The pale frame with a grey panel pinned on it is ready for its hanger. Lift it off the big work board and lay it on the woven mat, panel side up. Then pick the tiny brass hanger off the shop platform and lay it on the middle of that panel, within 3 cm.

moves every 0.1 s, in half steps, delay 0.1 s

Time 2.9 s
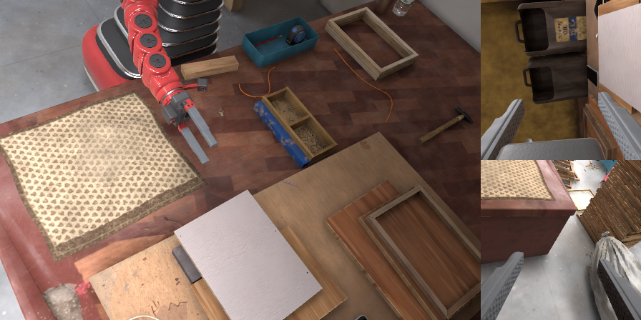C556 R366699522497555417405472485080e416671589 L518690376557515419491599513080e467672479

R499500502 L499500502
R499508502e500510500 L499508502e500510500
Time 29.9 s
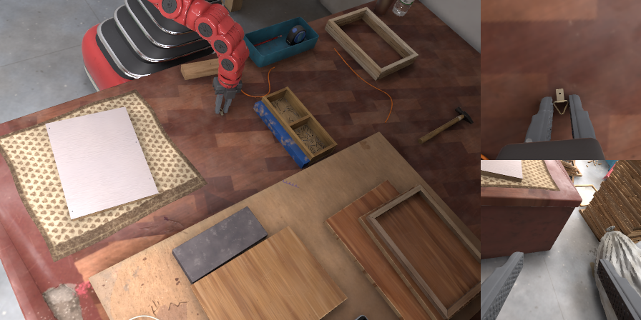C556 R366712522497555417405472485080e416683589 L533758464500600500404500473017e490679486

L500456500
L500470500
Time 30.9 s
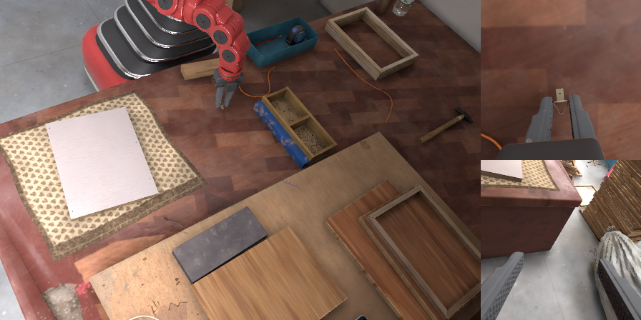C556 R366712522497555417405472485080e416683589 L531750462500600500403500475017e488676485

L447490451500510500500e459488474
L434488440500514500500e452484469
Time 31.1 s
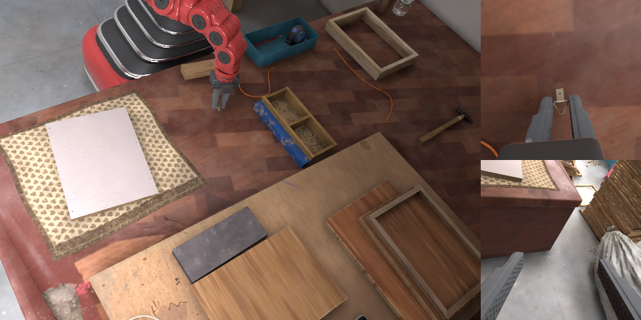C556 R366712522497555417405472485080e416683589 L528749459500600500403500477017e486676484

L421486430500516500500e446482464
L412482421499518502500e442478462
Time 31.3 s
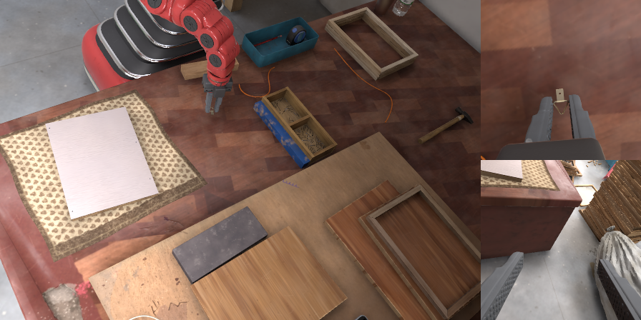C556 R366712522497555417405472485080e416683589 L520748452500600500402500482017e480674480

L406482415499518502500e442476462
L402482413497520501500e445474460
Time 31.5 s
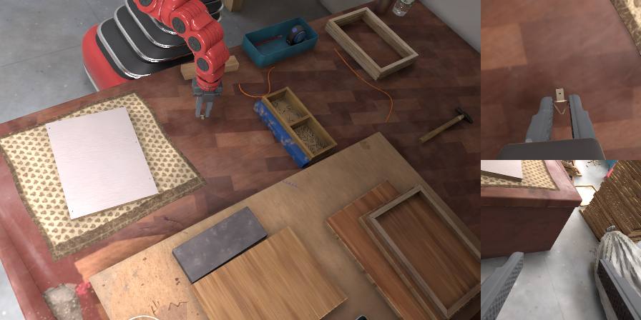C556 R366712522497555417405472485080e416683589 L514747447500600501401500486017e478673478

L401484415500520500500
L399484416498520499500
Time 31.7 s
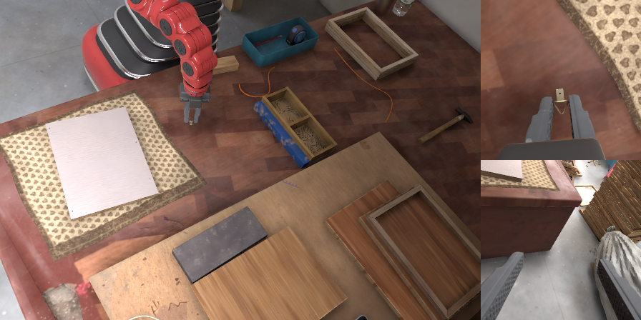C556 R366712522497555417405472485080e416683589 L506746439500600501400500492017e473671474

L398488422498520499500
L390492427497520501500
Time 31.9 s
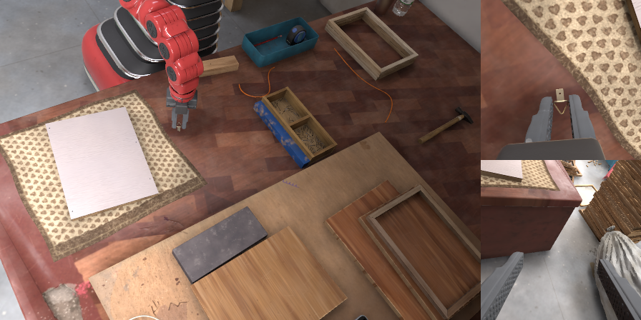C556 R366712522497555417405472485080e416683589 L495745430500600501400500499017e467668470

L389496433497520501500
L385498438499520502500
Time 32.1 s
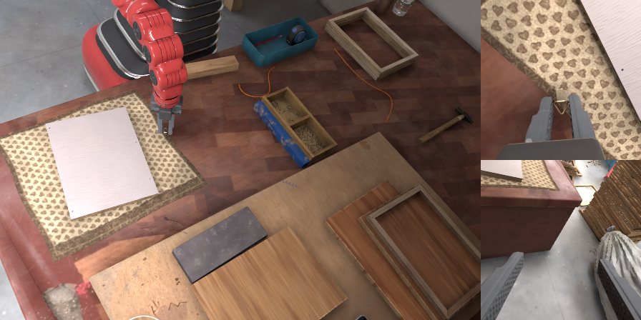C556 R366712522497555417405472485080e416683589 L488744426500600500400500504017e465667468

L382502446499520502500
L380506449499518502500
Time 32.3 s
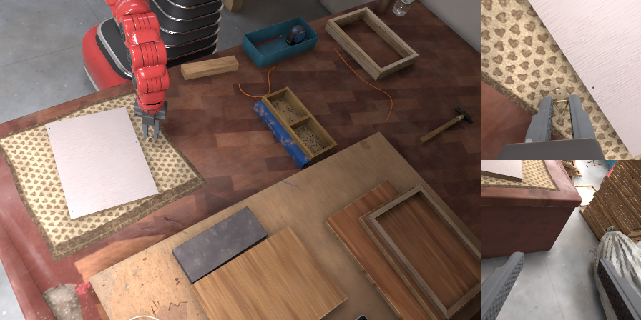C556 R366712522497555417405472485080e416683589 L475745419500600501401500511017e460665464

L387508450497518501500e485478463
L394512453497516501500e500474459
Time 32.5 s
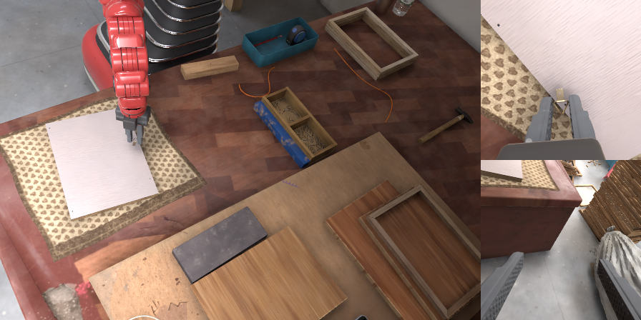C556 R366712522497555417405472485080e416683589 L467746416501600501401501515017e459664463

L407518463497514501500
L422522469497512503500
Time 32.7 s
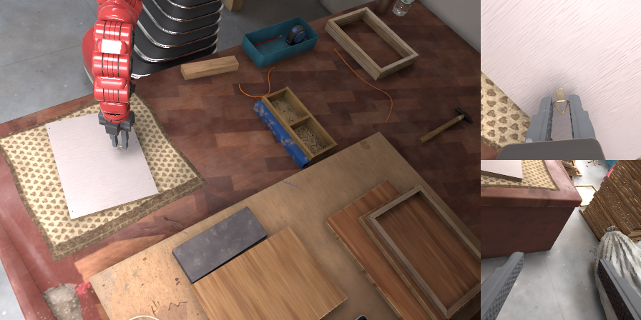C556 R366712522497555417405472485080e416683589 L458747412501600501402501520017e458662459

L444526478
L461526485498504504500
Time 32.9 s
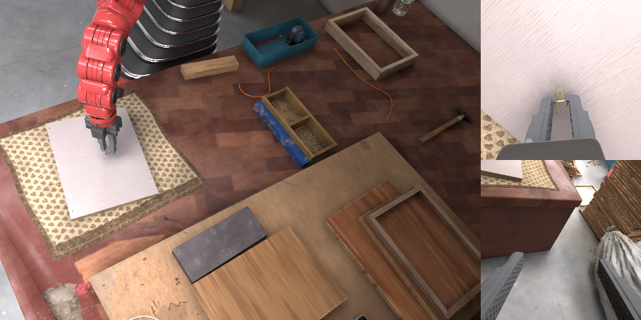C556 R366712522497555417405472485080e416683589 L451749409501600500403501524017e459660454

L476522490
L487518495
